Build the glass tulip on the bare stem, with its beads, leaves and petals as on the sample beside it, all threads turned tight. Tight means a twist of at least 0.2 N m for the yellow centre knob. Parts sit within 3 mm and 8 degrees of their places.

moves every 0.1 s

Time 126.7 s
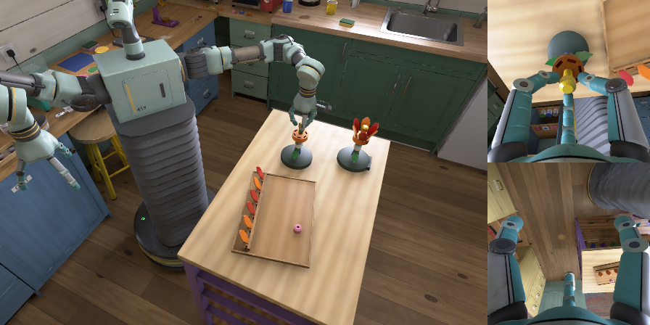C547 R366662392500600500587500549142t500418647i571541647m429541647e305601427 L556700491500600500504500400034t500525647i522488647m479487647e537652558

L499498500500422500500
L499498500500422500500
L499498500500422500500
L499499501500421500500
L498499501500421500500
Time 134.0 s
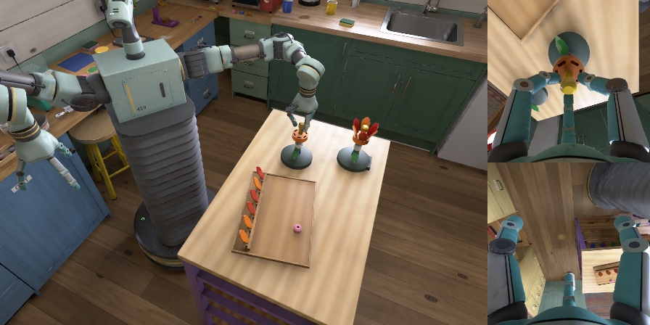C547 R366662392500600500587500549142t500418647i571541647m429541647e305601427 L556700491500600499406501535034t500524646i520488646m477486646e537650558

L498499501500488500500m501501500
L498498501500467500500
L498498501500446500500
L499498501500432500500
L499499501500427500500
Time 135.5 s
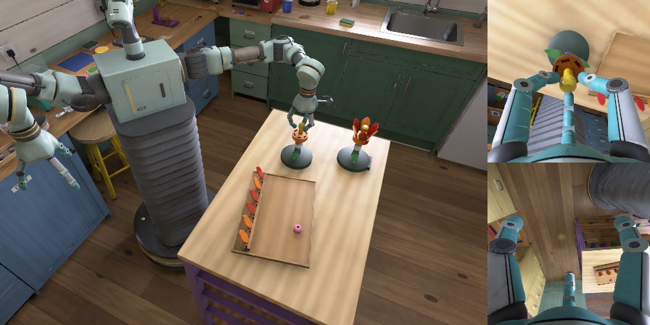C547 R366662391500600500587500549142t500418647i571541647m429541647e305601427 L556700491500600500556500417034t500525647i521488646m478487646e537652558

L499498501499423500500
L498499501499423500500
L499499501499424500500
L499499500500424500500e500500497
L499498500500424500500
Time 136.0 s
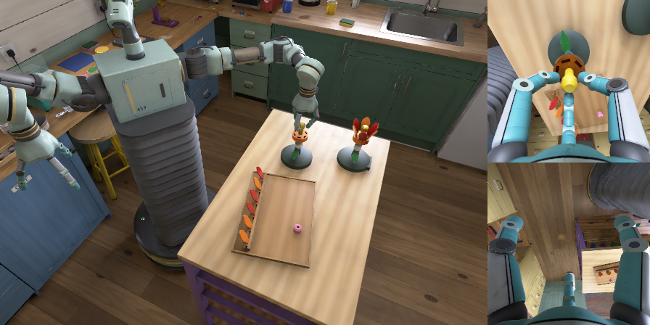C547 R366662392500600500587500549142t500418647i571541647m429541647e305601427 L556700491500600499600500493034t500525647i521488646m478487646e537654558

L499498500500423500500
L499498500500423500500
L499499501500423500500
L499499501500423500500
L499499501499436500500
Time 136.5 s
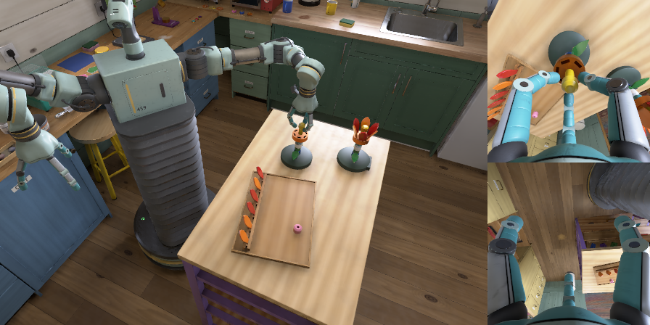C547 R366662392500600500587500549142t500418647i571541647m429541647e305601427 L556700491501600500551500586034t500525647i521488646m478487646e537654557

L498498501499457500500
hold
L499498501500491500500
Lt500495500i496502500m504502500
hold
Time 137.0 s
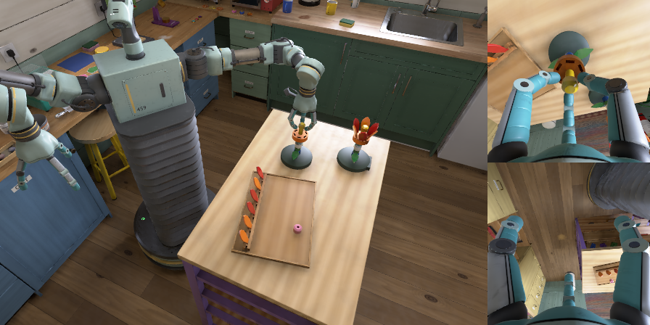C547 R366662392500600500587500549142t500418647i571541647m429541647e305601427 L555699491500600500525500597033t500524647i521488647m479488646e537655558

L499499500t500495500i496503500m504502500
Li496503500m504503500
Lt500501500i496503500m504503500
Lt500501500i496502500m500501500
Lt500497499i498501499m503501499
Lt500492497i493503496m508504496
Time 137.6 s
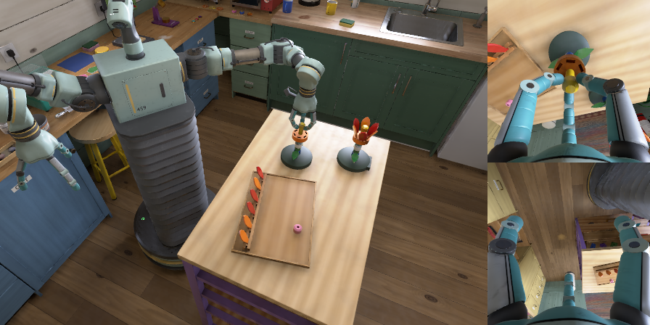C547 R366662392500600500587500549142t500418647i571541647m429541647e305601427 L556700491500600500525500597023t500521647i515492646m483490647e537655557

Lt500489496i491505495m511506495
hold
Lt500491497
Lt500492497
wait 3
L499499501500522500500t500490496i489506495m512507494
L499499501500544500500t500485493i483510490m518511490
L499499501500563500500t500484492i482511489m520512488
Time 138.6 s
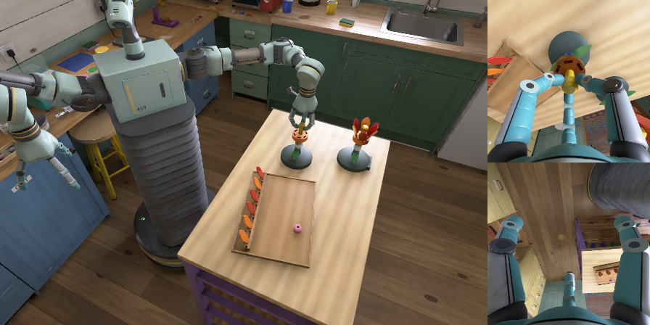C547 R366662392500600500587500549142t500418647i571541647m429541647e305601427 L556700491500600500548500588021t500520646i515492646m483491646e537655557

L499499500500571500500t500484492
L499499500500574500500
L499499500500576500500t500483492i481511488m520512488
L499499500500576499500t500481490i478513485m523514485
L498499499500576499500t500479489i476514483m525515483
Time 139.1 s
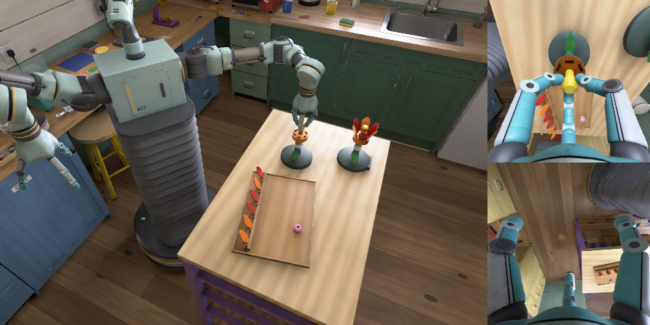C547 R366662392500600500587500549142t500418647i571541647m429541647e305601427 L556700491500600500599500511021t500519646i515492646m484491646e537654558

Re502500499 L498499499500576499500t500478488i474515482m526516482e500494499
L498499499500576500500
L498499499500576500500
L498499499501576500500
L497499498501576500500
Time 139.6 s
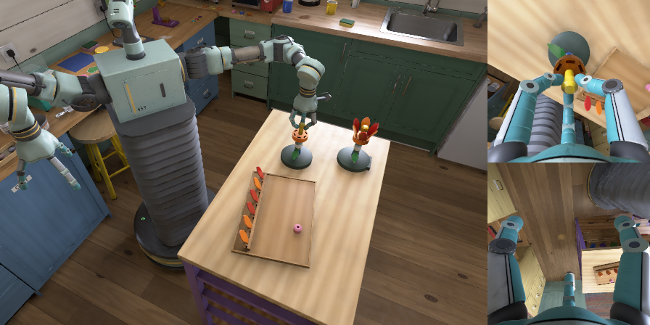C547 R366662392500600500587500549142t500418647i571541647m429541647e305601427 L556700491501600500571499429020t500519646i515492646m484490646e537652558

L497499498500576500500
L497499499500576500500
L497499499500575500500
L496499499500568500500
L496499499500559500500
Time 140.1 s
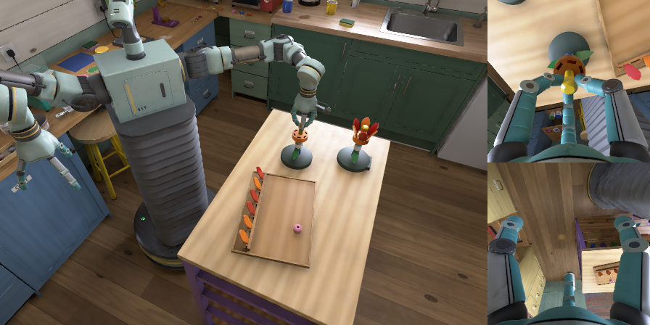C547 R366662392500600500587500549142t500418647i571541647m429541647e305601427 L556700491501600500474500404020t500519646i515491646m484490646e537652558

L496499499500548500500
L496499499500539500500
L496499500500532500500
L496499500500528500500
L496499500500525500500
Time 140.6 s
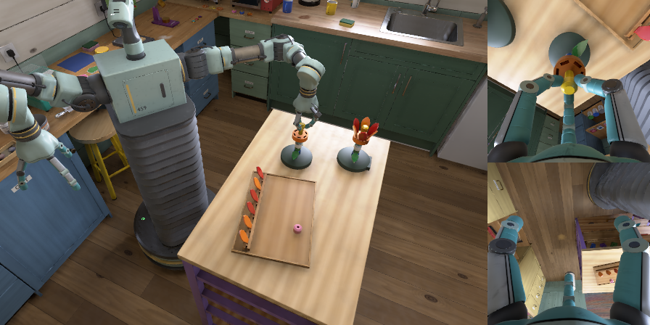C547 R366662392500600500587500549142t500418647i571541647m429541647e305601427 L556700491501600499432500427021t500518646i514490646m483491646e537651558

L496499500501522500500
L496499500501520500500t500480489i476518482
L496499501500518501500
L495499501500518501500
L495499501500517501500i478519483m529514482
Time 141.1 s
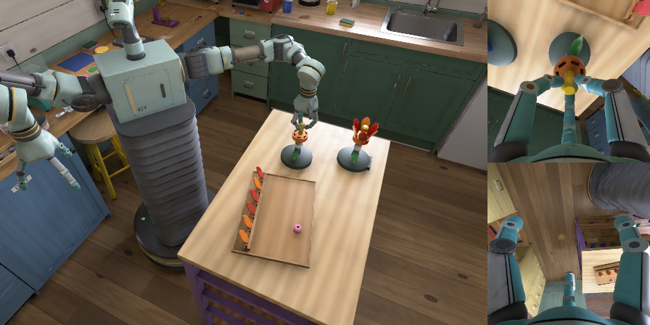C547 R366662392500600500587500549142t500418647i571541647m429541647e305601427 L556700490501600500416500446021t500518646i513490646m482492646e537651558

L495499501500516500500
L495499501500515500500
L496499501500515500500
L496499501500514500500i479520482
L496499501500514501500i479521482m530513481
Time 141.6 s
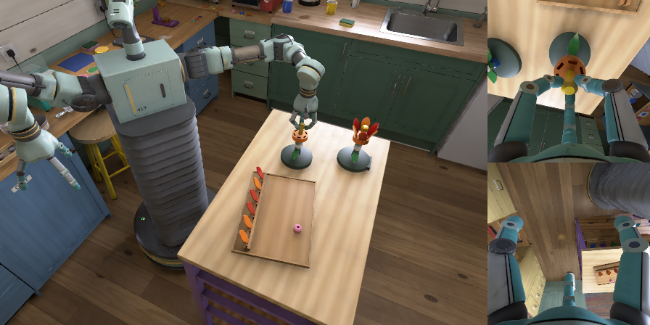C547 R366662392500600500587500549142t500418647i571541647m429541647e305601427 L556700490501600500407501463021t500518646i512489646m481492646e537651558

L496499501500513501500
L496499502500513501500m531511482
L496499501500512500500
L496499501500511500500i480523482e500496498
L496499501500510500500
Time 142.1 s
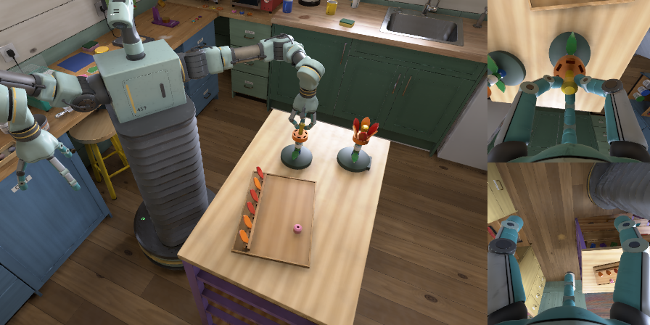C547 R366662392500600500587500549142t500418647i571541647m429541647e305601427 L556700490501600499402501478021t500518646i512489645m482492646e537651558

L496499501500508500500
Lt499480490i481525482m532509481
hold
hold
Lt499480490i482526482m532508481
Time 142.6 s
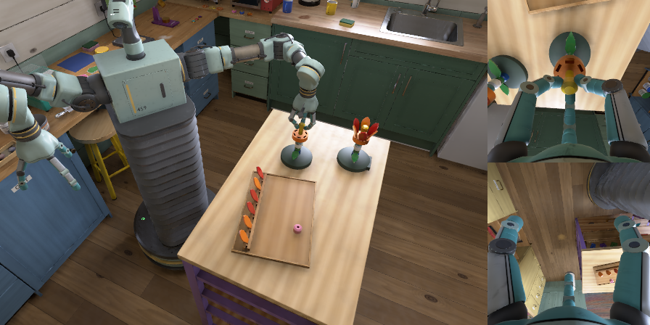C547 R366662392500600500587500549142t500418647i571541647m429541647e305601427 L556700490501600499401501483021t500518646i512489646m482492646e537650558

hold
Lt499485492i483519486m523510487
Lt500495498i495507497m509502497
Lt500501500i501500500m499500500
Lt500502500i502499500m499499500
Lt500503500i503500500m498498500
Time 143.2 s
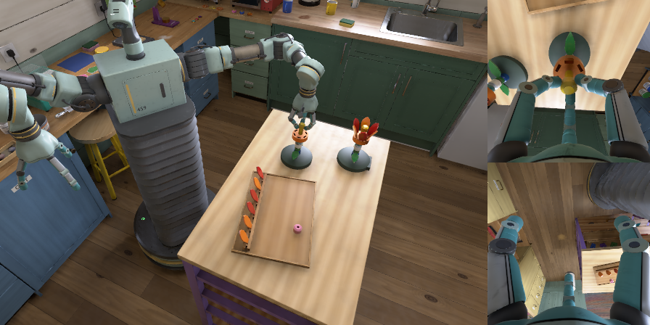C547 R366662392500600500587500549142t500418647i571541647m429541647e305601427 L556700490501600499401501484025t500520646i513486646m480492647e537650558

Lt500504500i503500500m497498500
Lt500504500i507500500m497497500
Lt500504501i508500500m498497500
Li507501500m500498500
Li503501500m500498500
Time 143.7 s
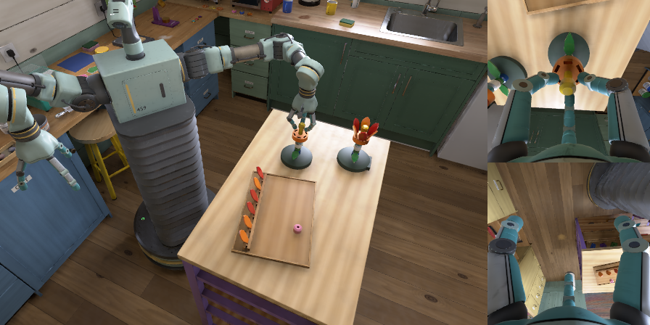C547 R366662391500600500587500549142t500418647i571541647m429541647e305601427 L555700490501600499401501484036t500525647i522486646m477488647e537650558

hold
Lm500499500
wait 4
L500499501
hold
hold
hold
L499498501
L499497501t500495500i497502500m504502500
hold
Lt500494500i496502500m504502500
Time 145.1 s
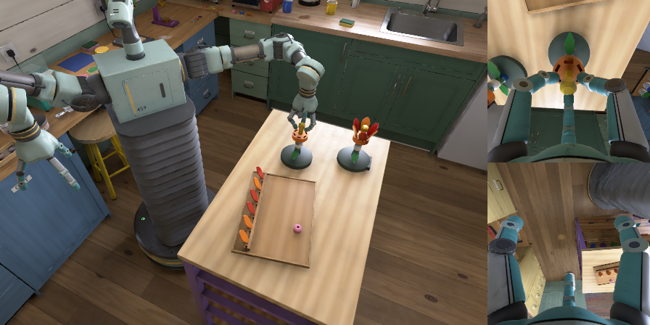C547 R366662392500600500587500549142t500418647i571541647m429541647e305601427 L556700491501600499401501484031t500522647i521488646m479488647e537650558

Lt500494500i496502500m504503500
Lt500495500i496502500m504503500
Lt500499500i496502500m501500500
Li496502500
Lt500493497i495503497m508505496
Lt500485493i485509492m518511491
Lt500481491i482511489m522513488
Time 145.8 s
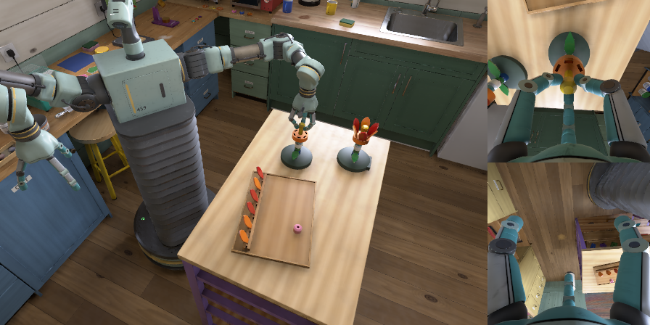C547 R366662391500600500587500549142t500418647i571541647m429541647e305601427 L556700491501600499401501484022t500517647i516491646m483490647e537650558

hold
L499499501500502500500
L499499501500504500500i482510489
L499500501500507500500
L499499501500510500500i481511488m521513487
L499499501500512500500t500480490i479513487m524514485
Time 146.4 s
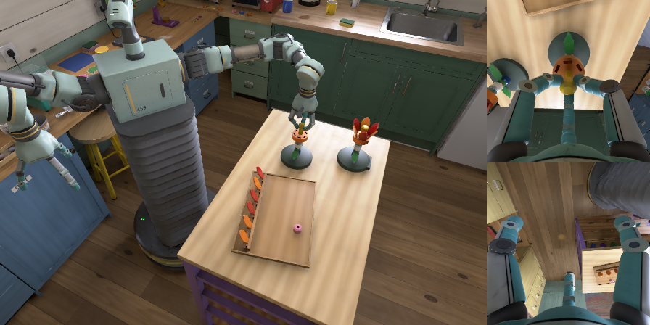C547 R366662391500600500587500549142t500418647i571541647m429541647e305601427 L556700491501600499401501489021t500517647i515490646m482490646e537650558

L499499501500513500500t500478488i477515484m527515482
L499499501500513500500t500477487i477516483m529515481
L499499501500513500500
L499499501500513500500i478517484
L499499501500512500500
